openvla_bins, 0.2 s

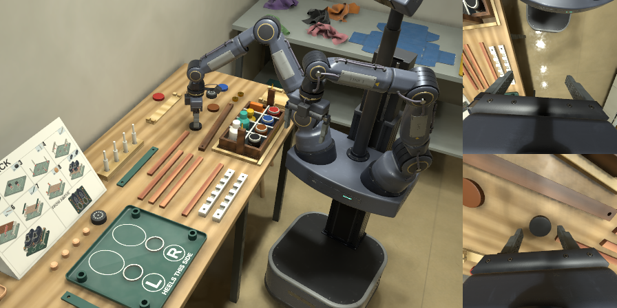R -146 -145 1968, -5 77 63, 10 63 -77, 71. L 222 -69 1462, -5 78 63, 81 40 -43, 110. Base. Camera 1175, 5 -78 -63

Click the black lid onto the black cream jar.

127 136 134 128 128 128 165 128 128 128 128 128 128 255 128 128 128
